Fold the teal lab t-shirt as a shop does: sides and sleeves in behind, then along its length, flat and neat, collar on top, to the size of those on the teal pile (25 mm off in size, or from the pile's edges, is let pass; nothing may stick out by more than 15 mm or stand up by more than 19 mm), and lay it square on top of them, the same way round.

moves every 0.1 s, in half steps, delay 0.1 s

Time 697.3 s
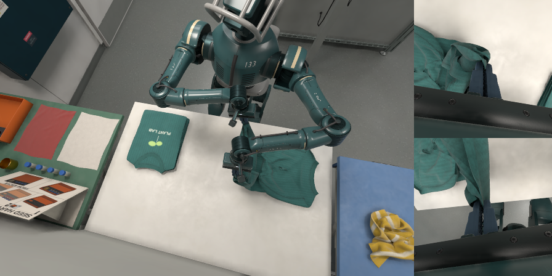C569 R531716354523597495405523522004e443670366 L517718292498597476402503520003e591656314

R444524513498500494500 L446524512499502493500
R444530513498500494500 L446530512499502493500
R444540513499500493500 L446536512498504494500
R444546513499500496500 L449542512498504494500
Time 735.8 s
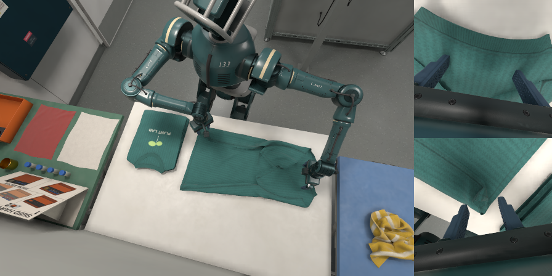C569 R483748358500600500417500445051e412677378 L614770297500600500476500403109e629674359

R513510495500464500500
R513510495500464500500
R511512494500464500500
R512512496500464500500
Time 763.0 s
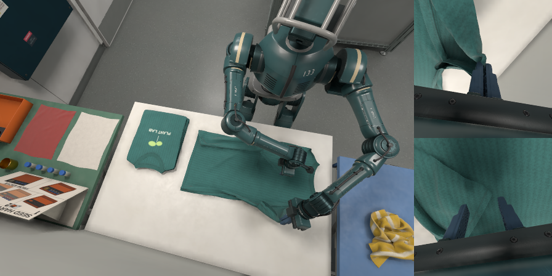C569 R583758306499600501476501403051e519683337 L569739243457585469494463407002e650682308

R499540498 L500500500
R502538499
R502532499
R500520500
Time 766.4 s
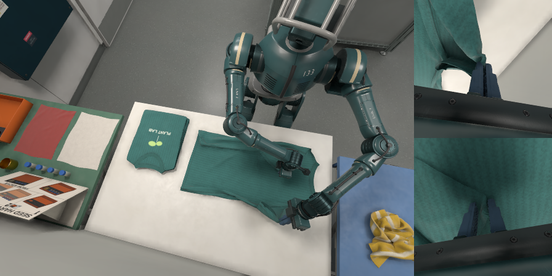C569 R583769306500600500477500403019e520689338 L568739243457585468494462408002e650682308

hold
hold
hold
R499500498500500500495
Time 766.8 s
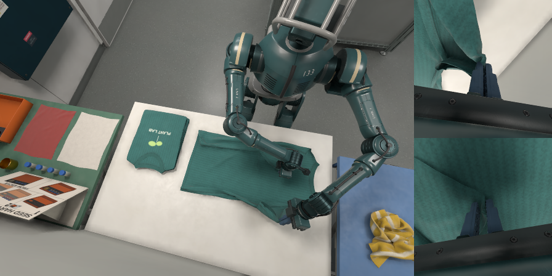C569 R583769306500600500477500403013e520689338 L568739243457585468494462408002e650682308

hold
hold
hold
R500500500500500500495
hold
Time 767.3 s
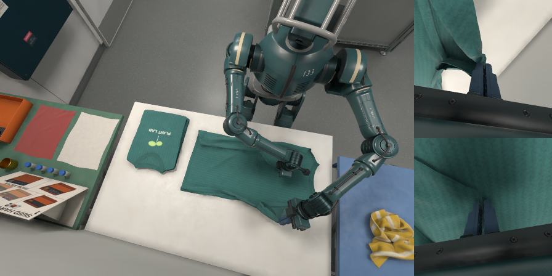C569 R583769306500600500477500403006e520689338 L568739243457585468494462408002e650682308

hold
hold
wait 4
R502482506
R503462513
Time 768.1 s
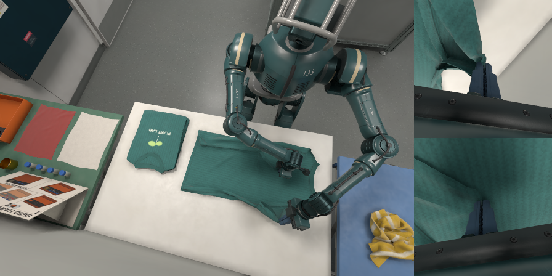C569 R583768306500600500477500403003e520689338 L568739243457585468494462408002e650682308

R504448518
R506444521
R507438525
R507436528
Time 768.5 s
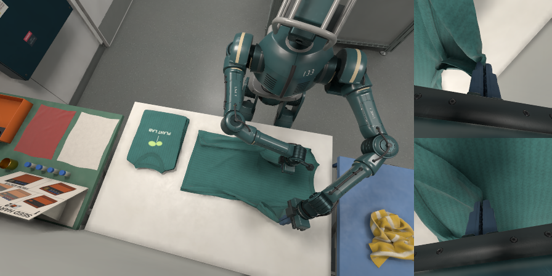C569 R584757310500600500477500403003e518683337 L568739243457585468494462408002e650682308

R508434529
R509438531
R510440533
R509444534
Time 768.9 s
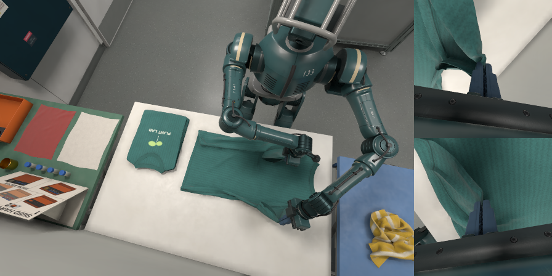C569 R586742317500600500477500403003e515674337 L568739243457585468494462408002e650682308

R509450531
R508460527
R504478515
R502494506
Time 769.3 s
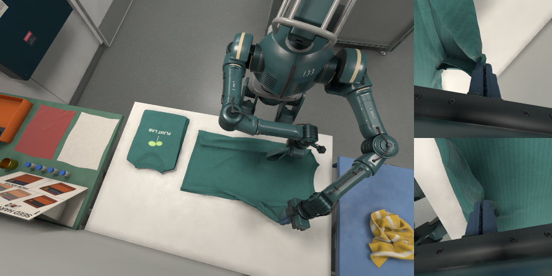C569 R588734322500600500476500403003e515670337 L568739243457585468494462408002e650682308

R500500500
hold
hold
R500500500
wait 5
R497486490498500501500
R493474478496500501500
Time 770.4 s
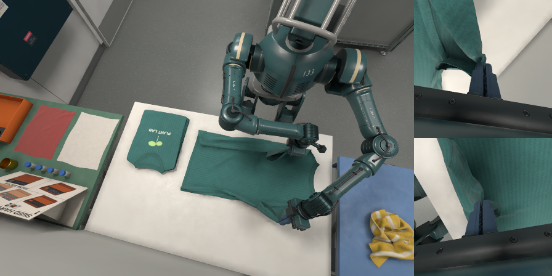C569 R588733322500600500477500403003e515669337 L568739243457585468494462408002e650682308

R491472469496500501500
R490478465494500502500
R489488463491500502500
R489500460491500502500
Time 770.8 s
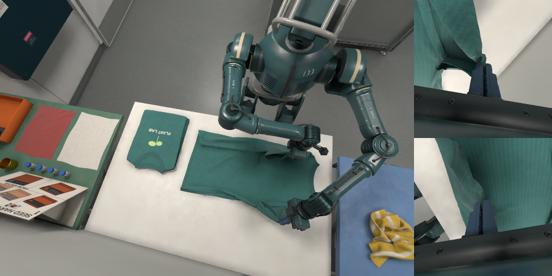C569 R586728316499600497477497403003e515667337 L568739243457585468494462408002e650682308

R488514461491500502500
R489524463493500501500
R490530467493500501500
R493530472494500502500
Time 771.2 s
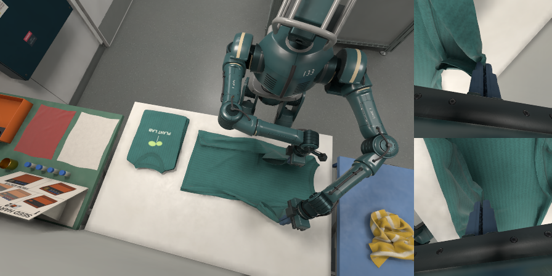C569 R584731308498600491477491403003e514667337 L568739243457585468494462408002e650682308

R498520484
hold
hold
hold
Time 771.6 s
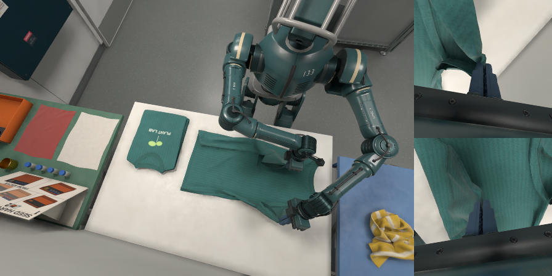C569 R583735305497599488477488403003e515669337 L568739243457585468494462408002e650682308

hold
hold
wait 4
R507508489497500500500
R514518479
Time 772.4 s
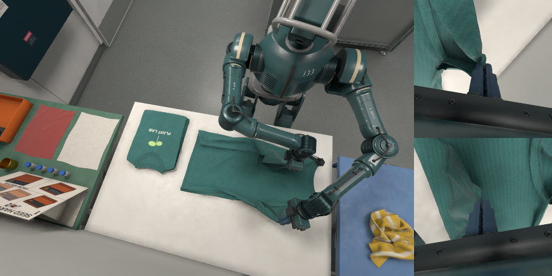C569 R583735304497599488477487404003e516669337 L568739243457585468494462408002e650682308

R516526472496500501500
R515530471494500502500
R511534471
R509538473497500500500
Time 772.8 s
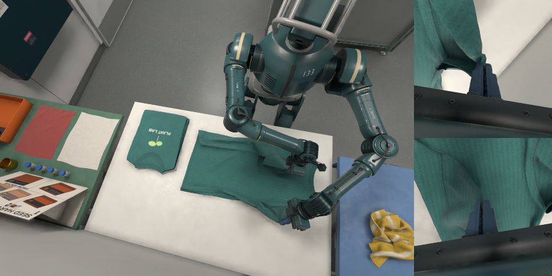C569 R586741299496599485477485404003e520672336 L568739243457585468494462408002e650682308

R506542475497500500500
R503542478496500501500
R501538482
R500532487
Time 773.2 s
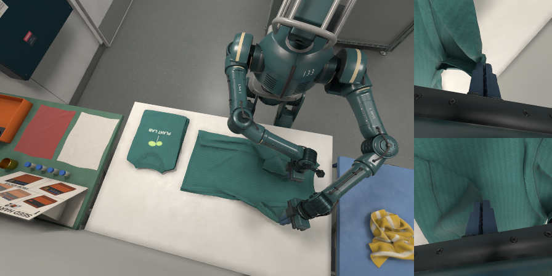C569 R587749294496599484477483404003e524677336 L568739243457585468494462408002e650682308

R499520493
hold
hold
hold
hold
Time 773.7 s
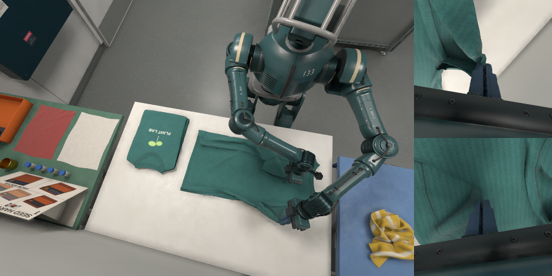C569 R587753292496599483477483404003e526680337 L568739243457585468494462408002e650682308

hold
R504480512
R508458524
R511446534502500499500
R513444543
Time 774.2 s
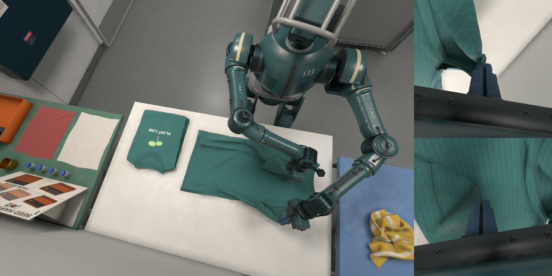C569 R588746297496599484477483404003e524675336 L568739243457585468494462408002e650682308

R515444549504500499500
R516446553
R517456558503500500500
R520464565504500499500
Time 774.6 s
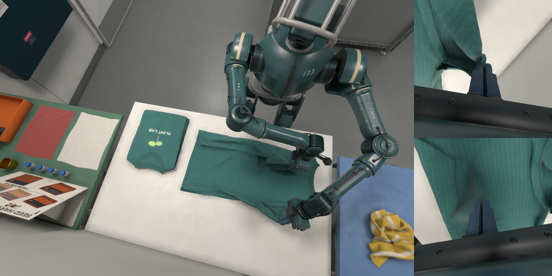C569 R592735307497599485477485404003e523669336 L568739243457585468494462408002e650682308

R523470571505500496500
R523478576504500492500
R522484577503500490500
R521488575501500492500
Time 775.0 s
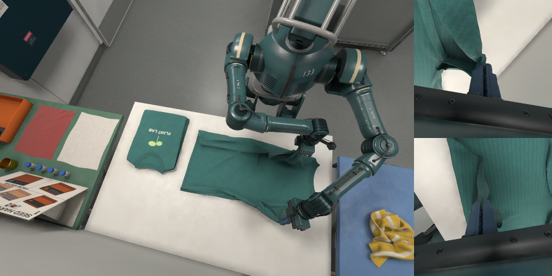C569 R596729323502599487476488404003e522666336 L568739243457585468494462408002e650682308

R520496571502500493500
R518506565502500493500
R514516557501500494500
R511522547499500496500
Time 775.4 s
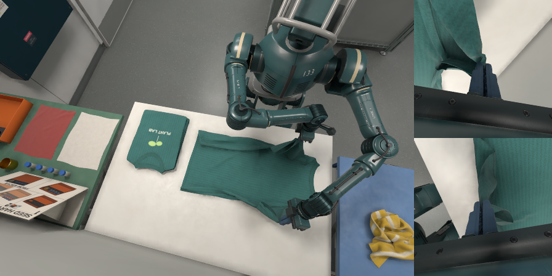C569 R600730337506599488476490404003e523667336 L568739243457585468494462408002e650682308

R508516529
hold
hold
hold
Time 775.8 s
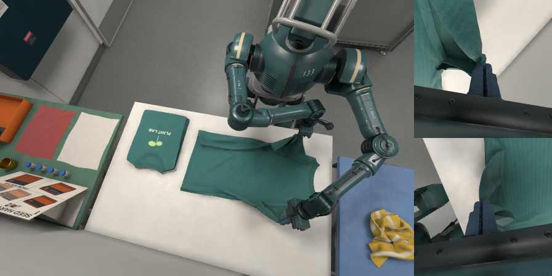C569 R601732340507599487476490404003e524668336 L568739243457585468494462408002e650682308

hold
hold
hold
hold
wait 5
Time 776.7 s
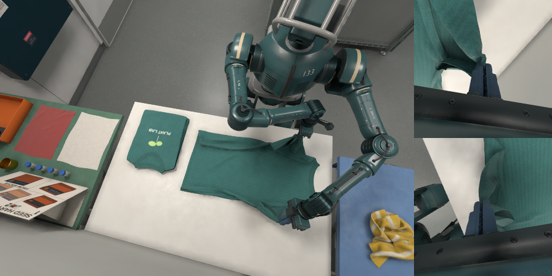C569 R601732340507599487476490404003e524668336 L568739243457585468494462408002e650682308

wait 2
R488478504506500498500
R475458510512498499500
R467450513517498499500
R468454517520498500500
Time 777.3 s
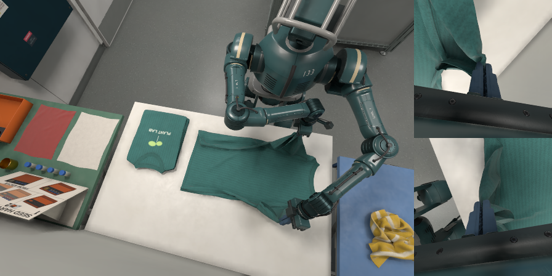C569 R598727342508599493476495403003e520667337 L568739243457585468494462408002e650682308

R475464520522498498500
R482476522522498498500
R491494525520498500500
R498510527519500498500
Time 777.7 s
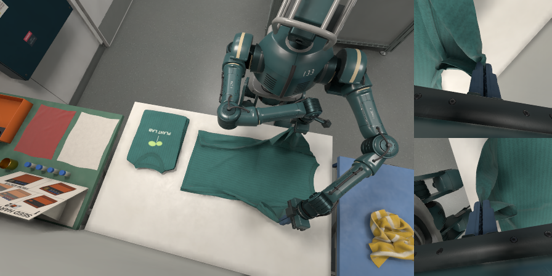C569 R593720346510599509478511403003e513667337 L568739243457585468494462408002e650682308

R505526532518500496500
R506538533515498496500
R506546533513498497500
R506546531512500496500
